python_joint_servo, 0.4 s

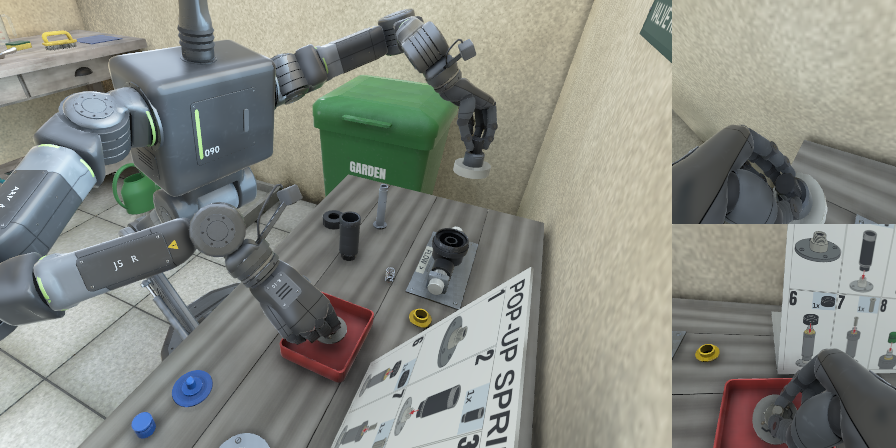R joints 71 55 -65 121 47 -66 85, 518 -144 49, 8 44 -89, 99 -17 1, 1, tips 15 35 124, 16 57 125, 6 45 63, -10 43 56, -22 42 51. L joints 135 63 -112 118 67 -88 120, 523 326 196, 34 -19 -92, -50 -87 0, 18, tips 15 -29 124, 22 -62 126, 4 -61 126, -12 -55 122, -28 -56 109. Torso joints 188. Base. Camera 769 -434 511, -52 63 -58, 76 65 2
right.servo_j([1.232, 0.956, -1.129, 2.116, 0.814, -1.148, 1.482])
right.gripper.move(0.001)
right.move_thumb(0.015, 0.035, 0.124)
right.move_index(0.016, 0.057, 0.125)
right.move_middle(0.006, 0.045, 0.063)
right.move_ring(-0.010, 0.043, 0.056)
right.move_little(-0.022, 0.042, 0.051)
left.servo_j([2.359, 1.099, -1.954, 2.054, 1.162, -1.540, 2.090])
left.gripper.move(0.018)
left.move_thumb(0.015, -0.029, 0.124)
left.move_index(0.022, -0.062, 0.126)
left.move_middle(0.004, -0.061, 0.126)
left.move_ring(-0.012, -0.055, 0.122)
left.move_little(-0.028, -0.056, 0.109)
torso.move(0.188)
base.move(0.000, 0.000, 0.000)

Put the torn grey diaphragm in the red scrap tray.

right.servo_j([1.177, 0.952, -1.145, 2.104, 0.748, -1.112, 1.500])
right.gripper.move(0.000)
right.move_thumb(0.017, 0.047, 0.120)
right.move_index(0.018, 0.047, 0.122)
right.move_little(-0.021, 0.041, 0.051)
left.gripper.move(0.003)
left.move_thumb(0.015, -0.043, 0.120)
left.move_index(0.020, -0.050, 0.122)
left.move_middle(0.004, -0.057, 0.124)
left.move_ring(-0.012, -0.056, 0.122)
